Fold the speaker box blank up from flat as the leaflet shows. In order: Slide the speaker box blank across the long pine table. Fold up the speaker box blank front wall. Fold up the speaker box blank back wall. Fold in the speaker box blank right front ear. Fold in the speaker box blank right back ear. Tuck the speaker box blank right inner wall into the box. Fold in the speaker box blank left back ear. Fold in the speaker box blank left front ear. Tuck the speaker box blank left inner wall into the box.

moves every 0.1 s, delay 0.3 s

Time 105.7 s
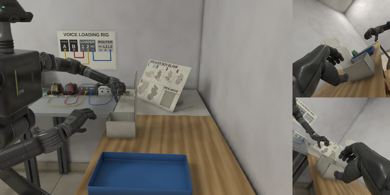C518 R437606491533558575524418552040t514520624i521574625m504574625r487574622l473577609e351614409 L460607584523559422483581556040t514481624i521426625m504426625r488425622l472423609e378575655

hold
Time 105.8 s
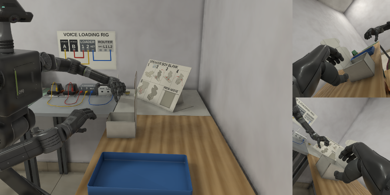C518 R437606491533558575524418552040t514520624i521574625m504574625r487574622l473577609e351614409 L460607584523559422483581556040t514481624i521426625m504426625r488425622l472423609e378575655

done
